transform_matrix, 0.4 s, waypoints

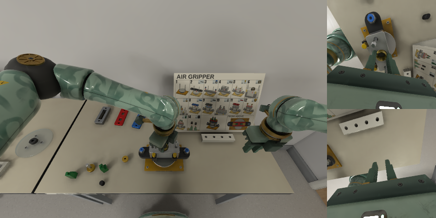R 339 -321 142, 0 0 -100, 1 -100 0, 23. L 364 -2 122, 0 0 -100, 87 -50 0, 28. Base. Head 0 48. Camera 132 0 592, 67 0 -74, 0 -100 0
right matrix: 1.000 0.007 0.002 0.339 0.007 -1.000 0.000 -0.321 0.002 0.000 -1.000 0.142; gripper: 0.023
left matrix: 0.501 0.866 0.003 0.364 0.866 -0.501 0.003 -0.002 0.004 0.001 -1.000 0.122; gripper: 0.028
base: 0.000 0.000 0.000
head: -0.001 0.837

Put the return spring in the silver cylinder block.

right matrix: 1.000 0.008 0.002 0.338 0.008 -1.000 0.000 -0.321 0.002 0.001 -1.000 0.142
left matrix: 0.500 0.866 0.003 0.363 0.866 -0.500 0.002 -0.002 0.004 0.002 -1.000 0.120; gripper: 0.018
